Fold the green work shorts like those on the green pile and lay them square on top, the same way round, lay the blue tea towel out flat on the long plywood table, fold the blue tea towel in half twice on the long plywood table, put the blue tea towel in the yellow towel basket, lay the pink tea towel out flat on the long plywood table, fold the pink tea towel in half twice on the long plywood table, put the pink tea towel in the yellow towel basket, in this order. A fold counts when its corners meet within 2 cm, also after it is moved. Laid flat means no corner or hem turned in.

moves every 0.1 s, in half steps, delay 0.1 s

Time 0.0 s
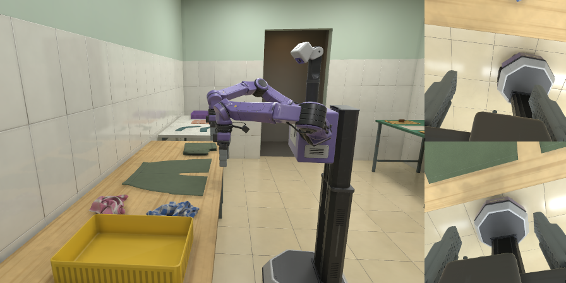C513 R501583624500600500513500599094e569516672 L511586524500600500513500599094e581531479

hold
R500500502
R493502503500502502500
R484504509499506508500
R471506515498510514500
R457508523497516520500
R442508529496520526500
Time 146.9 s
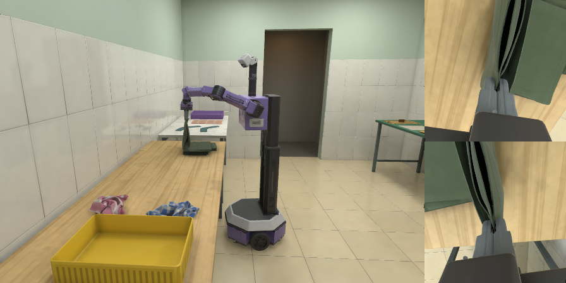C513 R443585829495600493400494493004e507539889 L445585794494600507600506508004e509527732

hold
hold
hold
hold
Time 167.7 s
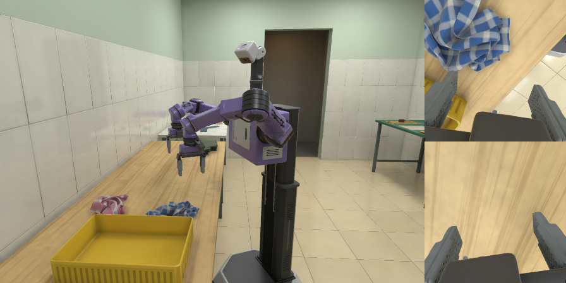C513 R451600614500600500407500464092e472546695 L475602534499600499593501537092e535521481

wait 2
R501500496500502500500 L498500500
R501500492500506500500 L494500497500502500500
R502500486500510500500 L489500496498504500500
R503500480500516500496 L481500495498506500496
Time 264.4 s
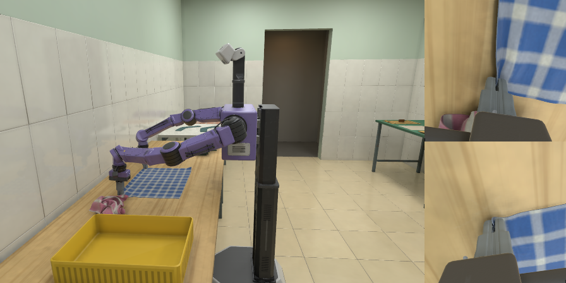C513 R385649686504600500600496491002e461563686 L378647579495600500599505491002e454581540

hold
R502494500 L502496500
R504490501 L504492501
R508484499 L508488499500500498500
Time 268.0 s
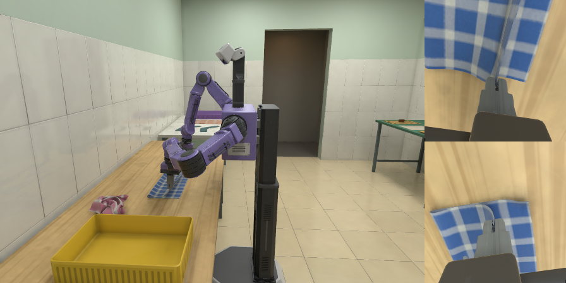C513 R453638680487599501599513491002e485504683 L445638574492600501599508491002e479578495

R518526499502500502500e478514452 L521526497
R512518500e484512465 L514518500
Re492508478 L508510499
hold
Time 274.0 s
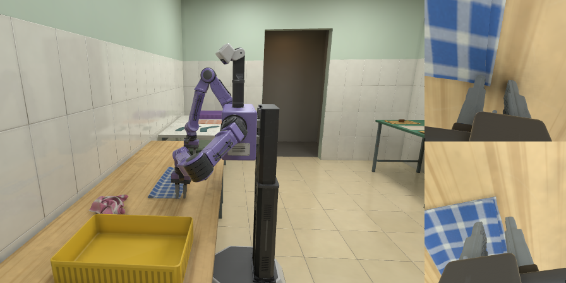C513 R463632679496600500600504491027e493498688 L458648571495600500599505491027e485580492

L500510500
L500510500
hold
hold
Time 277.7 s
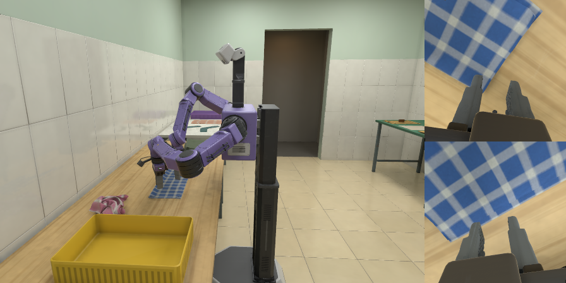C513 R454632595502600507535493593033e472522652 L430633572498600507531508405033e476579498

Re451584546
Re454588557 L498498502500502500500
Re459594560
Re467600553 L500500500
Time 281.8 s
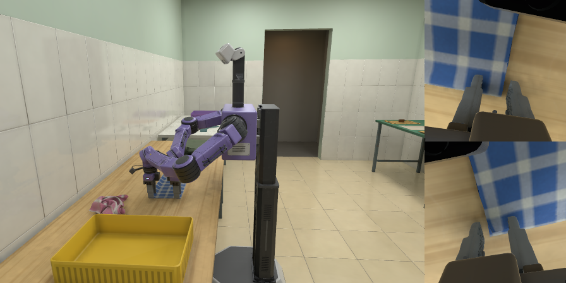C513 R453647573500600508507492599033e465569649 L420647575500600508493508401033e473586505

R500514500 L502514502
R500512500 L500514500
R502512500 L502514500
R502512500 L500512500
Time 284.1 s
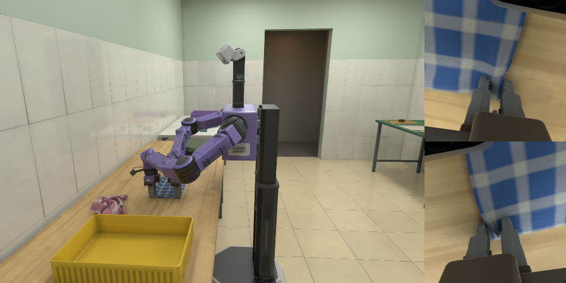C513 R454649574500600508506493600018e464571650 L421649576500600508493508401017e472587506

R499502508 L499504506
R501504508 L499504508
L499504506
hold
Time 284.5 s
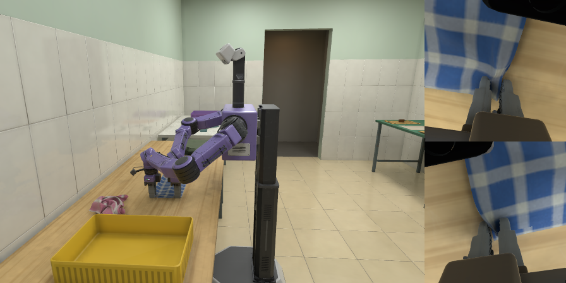C513 R454649575500600508506492600013e464571651 L421649577500600508493508401014e472588507

R499504504
hold
R500504502500500500500
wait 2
R500504502496500499500 L500504502496500499500
R500504502490500500500 L500504502490500500500
R500504502484500501500 L500502502484500501500
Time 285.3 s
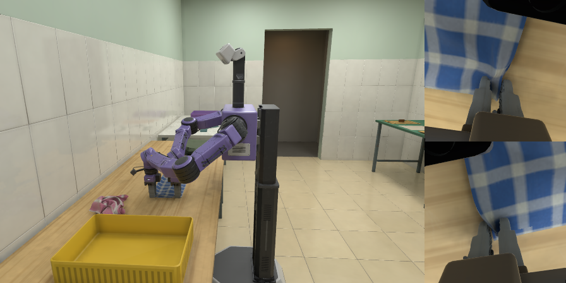C513 R454649575500600507506493600013e464571652 L421649577500600507493507400014e471587508

R500502502480500501500 L500502502482500501500
L500504500484500501496
R500504500490500500500 L498504500490500500508
R500504500 L500504500496500499490
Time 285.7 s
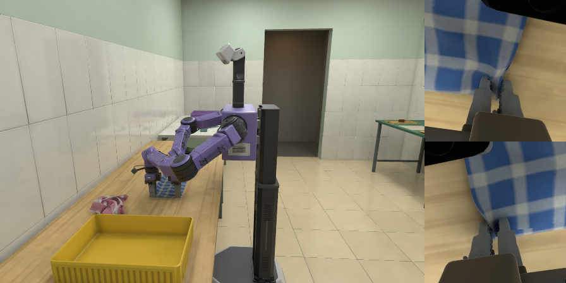C513 R454649576499600499506501600012e463571656 L421649577499600499493499400013e469587510

L498504500498500500500
hold
L498504500500500500510
R498500500 L500500500
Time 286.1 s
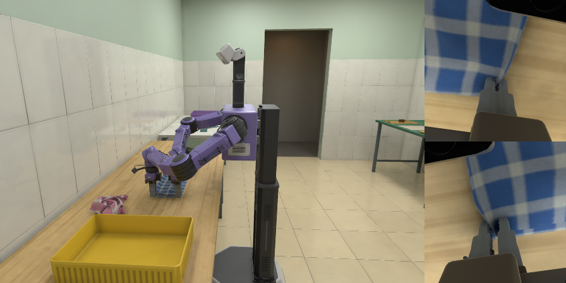C513 R454649575499600497506503600012e462571658 L421649578500600497493497400003e468587511

L500500500
hold
hold
hold
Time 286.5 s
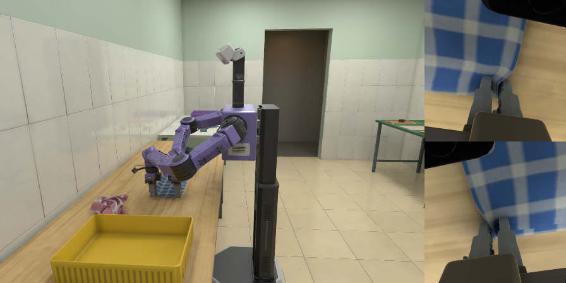C513 R453649575499600497506503600012e462571658 L421649578500600497493497400013e469586510

R500498500504500499500
R500496500506500499500
R500494498506500499500
R501496494 L500498498
R504498490
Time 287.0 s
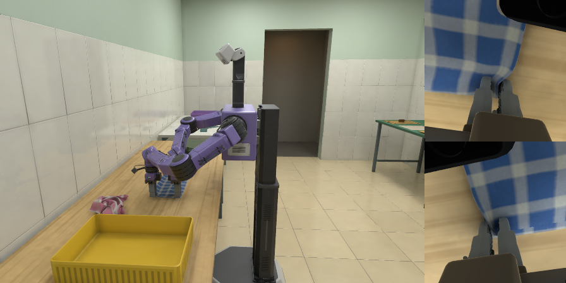C513 R453648575500600500506500600012e463570656 L421649577500600497493497400013e469586510

R504500489 L498496498
R504500489
R502500490
hold
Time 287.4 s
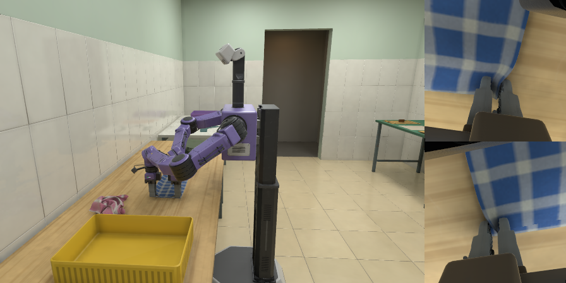C513 R454648574500600500506500600012e463570654 L421648577500600497493497400013e469586510

R501500496
hold
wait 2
R500500502500500500495
R501500504500500500494
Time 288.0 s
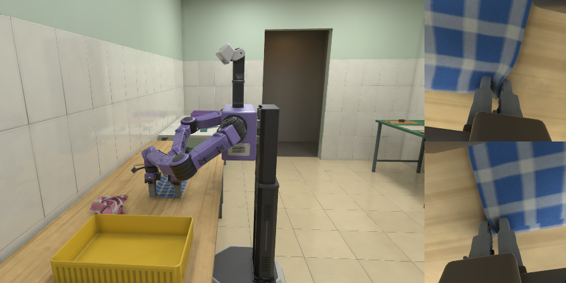C513 R454648573500600500506500600012e463570653 L421648577500600497493497400013e469586510

hold
R501500504500500500495
hold
hold
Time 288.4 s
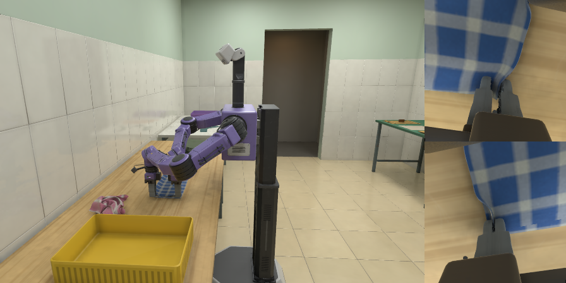C513 R454648573500600500506500600002e463570654 L421648577500600497493497400013e469586510

R504500501
R508498501
R512498500
R516498501
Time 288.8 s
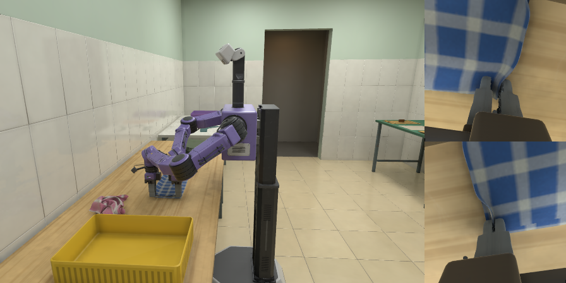C513 R455648574500600500506500600002e463570654 L421648577500600497493497400013e469586510

R516498499
R514498498e500502498
R510498500e500504500
Re500504500
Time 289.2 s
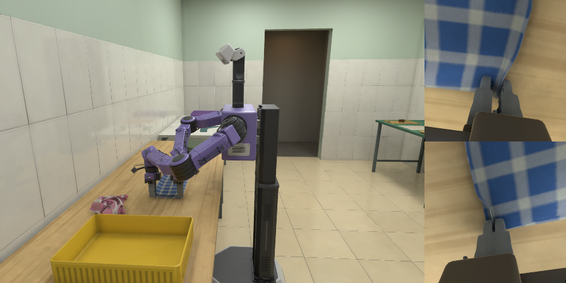C513 R457647573500600500506500600002e463569654 L421648577500600497493497400013e469586510

hold
hold
L502500500500500500496
L504500501502500500494
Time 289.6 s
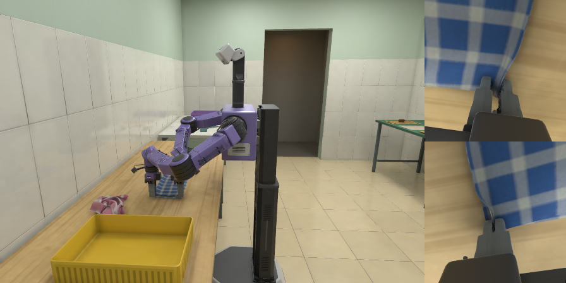C513 R457647573500600500506500600002e463569654 L421648577500600497493497400012e469586510

hold
L504502501504500499495
L504502503
L504502503504500499500
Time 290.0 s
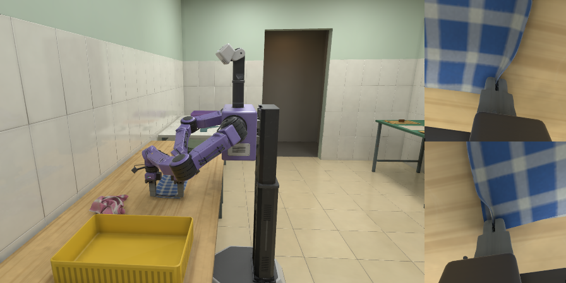C513 R457647573500600500506500600002e463569654 L421648577500600499493499400002e469586509

hold
hold
R500498502 L503496505
R499494504 L503486509
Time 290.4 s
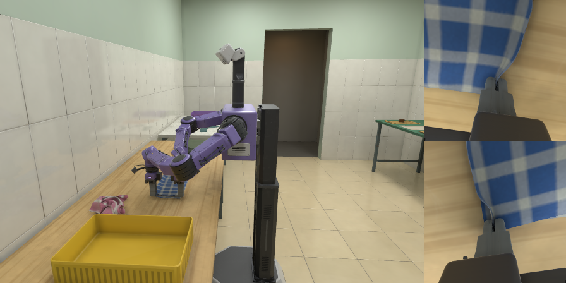C513 R457647573500600500506500600002e463569654 L421648577500600500493500400002e469586509

R499488508 L503472517
R498484510 L504456525
R498482512 L507448530e484484513
R498480514 L507446530e484484513
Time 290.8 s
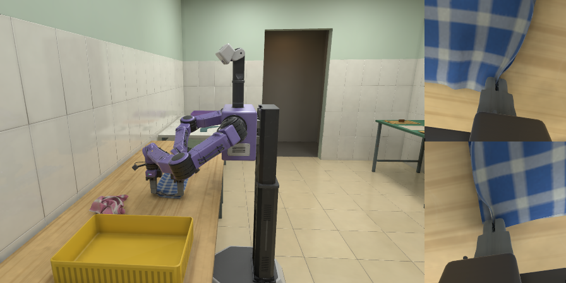C513 R457646575500600500506500600002e462568655 L422644580500600500493500400002e468585510

R498482512 L505454527e483486515
R498486510 L505464521e488488510
L502478513
hold
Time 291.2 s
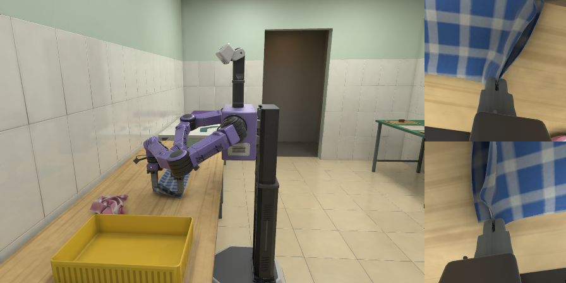C513 R457643576500600500506500600002e462566657 L423637584500600500493500400002e466582512

hold
hold
hold
R500504498 L502496502
R499508494 L503492505
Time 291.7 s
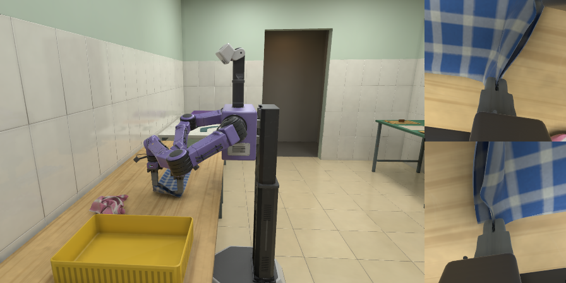C513 R457643577500600500506500600002e462566658 L423636584500600500493500400002e465582512

R500514490 L505486507
R500516488 L507482509
R500516488e505518485 L507482509
R500514488500500500510 L505484509
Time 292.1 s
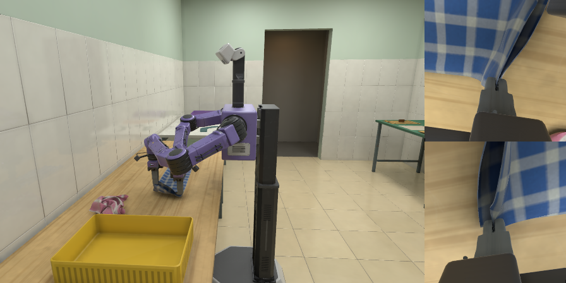C513 R457645575500600500506500600002e462567656 L424634585500600500493500400002e465581512

R502510488502500498507
R500506488506500499506
R500502488508500499500
R500500488510500500508
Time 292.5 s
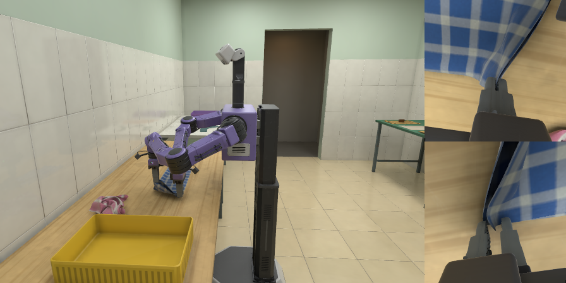C513 R457646573500600502507498600017e463569653 L424633586500600500493500400002e464580513

R500500488510500500500
R498500489510500500500
R495502493508500499500
R490504496
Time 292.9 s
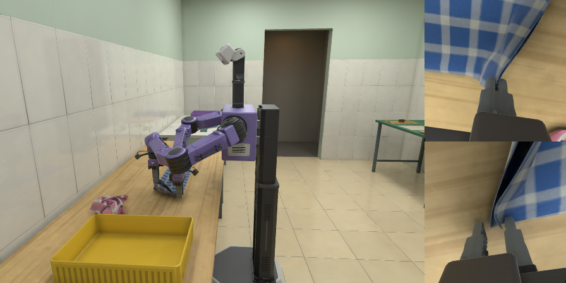C513 R456647571501600507506493600025e465569648 L424632586500600500493500400002e464580513

R486508500
R482508501
R482508501
R484508501
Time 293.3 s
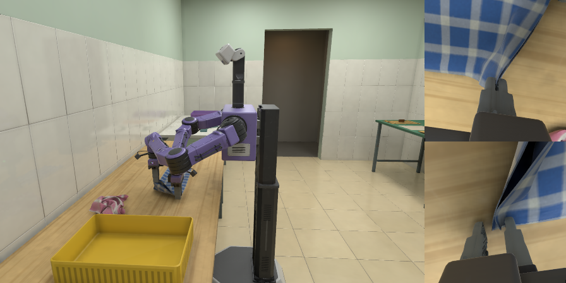C513 R454648571501600509506491599025e465569646 L424632586500600500493500400002e464580513

hold
R494502501
hold
hold
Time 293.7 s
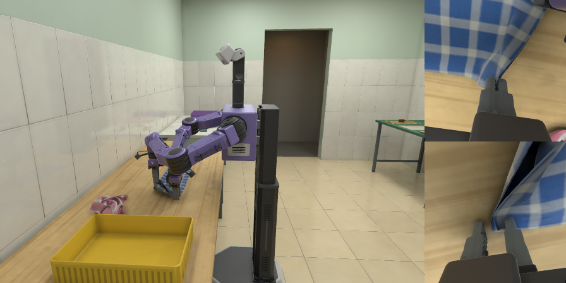C513 R453648571501600509506491599025e466570646 L424633586500600500493500400002e464580513

hold
R500500500
R498500502
R491500503
R487500504
R483502505e501508506
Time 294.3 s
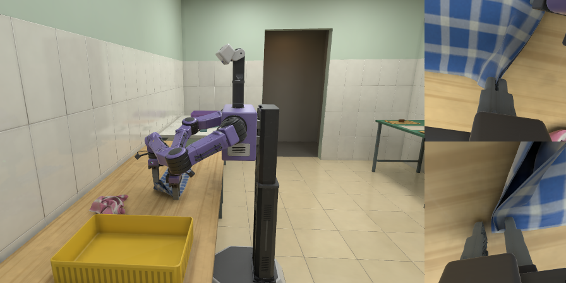C513 R452648572501600509506491599025e466570646 L424633586500600500493500400002e464580513

R485502506500500500497
R491500507
R495500505500500500496
R497500506
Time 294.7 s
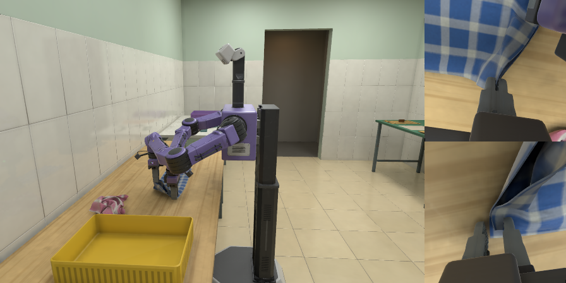C513 R450649572501600509507491599019e466571646 L424633586500600500493500400002e464580513

R499500506500500500496
hold
R501500504500500500497
R501500504
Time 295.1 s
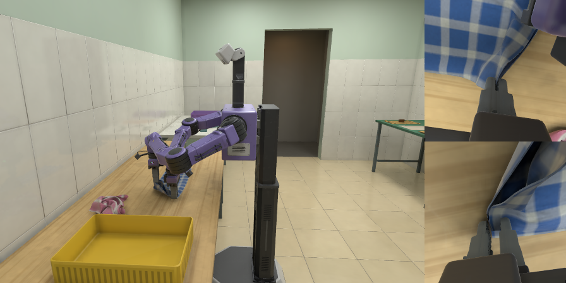C513 R449649573501600509507491599012e465570647 L424633586500600500493500400002e464580513

R501500506500500500497
hold
R501500506
hold
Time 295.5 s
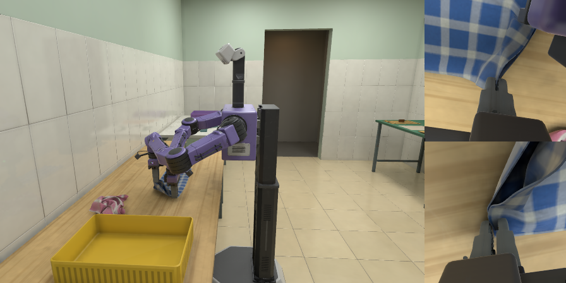C513 R450649574501600509506491599009e465570648 L424633586500600500493500400002e464580513

hold
hold
hold
R499500496500500500508
R499500492500500500516
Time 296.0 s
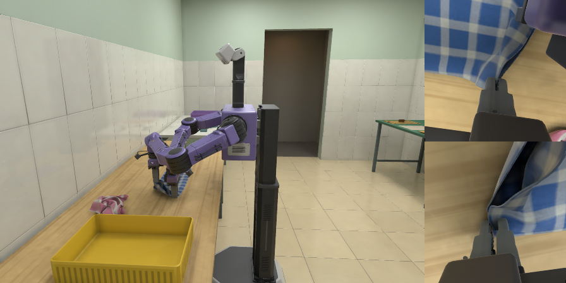C513 R450648574501600509507491599009e465570648 L424633586500600500493500400002e464580513

R500500488 L500502500
R500500488 L500504500
R502500490 L502506500
R505500495 L502508502
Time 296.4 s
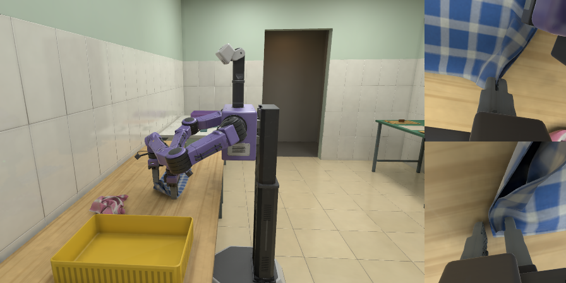C513 R450649573501600509507491599025e465570647 L424633586500600500493500400002e464580513

R511498498 L502508502
R512498500 L500508502
R514498500 L500506500
R512500500
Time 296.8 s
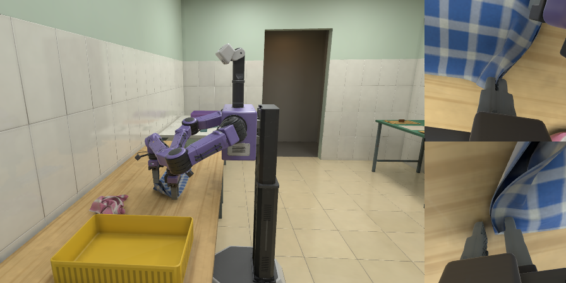C513 R451648572501600509506491599025e466570646 L424634586500600500493500400002e464581513

R508502499498500502500
R504504499494500501500
R502504500492500501500e495510519
R502504500490500500500
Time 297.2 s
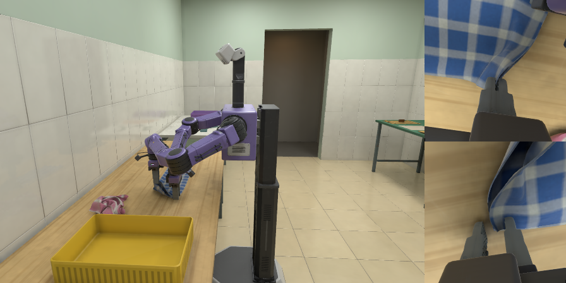C513 R452649572500600508507492599025e465570647 L424634586500600500493500400002e464581513

L499498504
L501496508
R500502500 L500492514
L499490518
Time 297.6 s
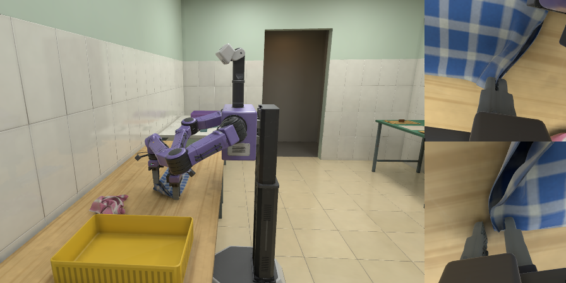C513 R452649572500600504507496600025e464571650 L424634587500600500493500400002e464581513

L498488522
L500486524
L501488520
L499490516
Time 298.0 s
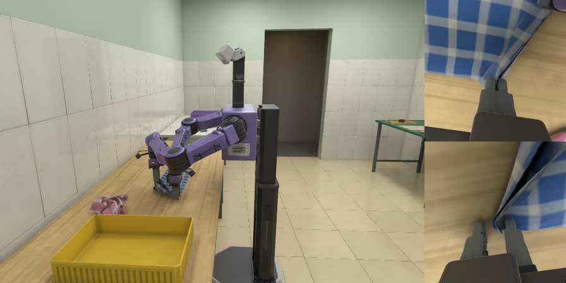C513 R452649572500600503507497600025e464571650 L424633590500600500493500400002e462580515

hold
hold
hold
hold
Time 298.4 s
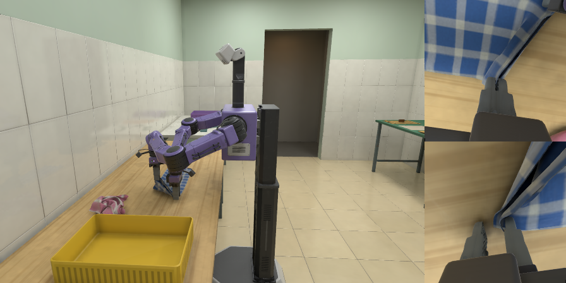C513 R452649572500600504507496600025e464571650 L424632592500600500493500400002e461579517

hold
R500498500 L498502498e504510499
R502494500500500500509 L497506493
R502494502498500500500 L497514483
R501494504496500499521 L496520475
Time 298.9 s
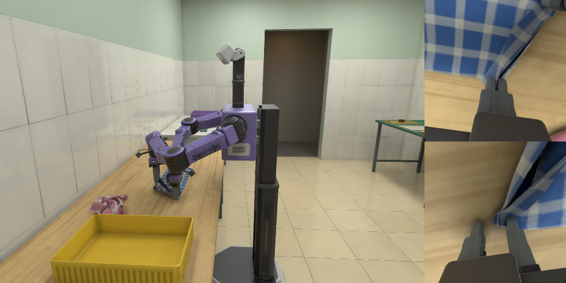C513 R452648572500600504507496600034e464571650 L424632591500600500493500400002e462580517

R503496509494500499500 L495524471
R504496511492500501510 L495524471
R504496511 L495522473
R505496509494500501500 L497518479
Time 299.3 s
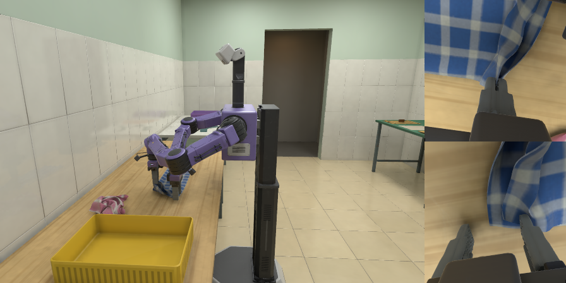C513 R453648573500600500507500600061e463570652 L423636587500600500493500400002e464581514

R503498505
hold
R500504502 L498502498
R500506502
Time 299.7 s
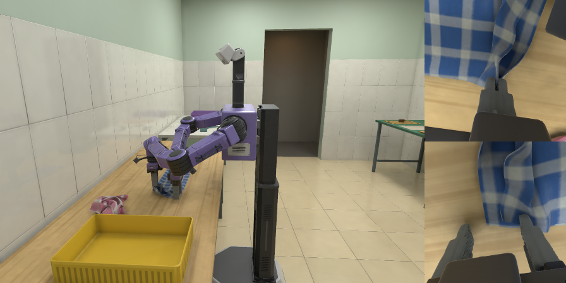C513 R453647574500600498507502600061e463570655 L423637585500600500493500400002e465582512

R500510500 L500500500500498500500
R502510500
L503498507
R502504500 L506498513
